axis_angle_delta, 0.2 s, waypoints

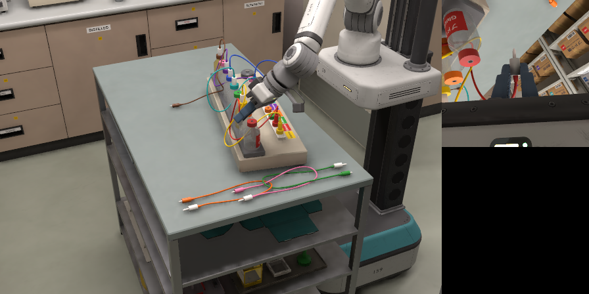R 662 331 186, 59 -31 -74, 72 61 32, 14. Base. Camera 1173 1487 924, -30 -78 -55, -92 38 -3

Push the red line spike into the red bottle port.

position: -2.2 -0.9 2.1; rotation: -0.78 -0.32 0.54 18.5; gripper: 0.0
base: 0.0 0.0 0.0
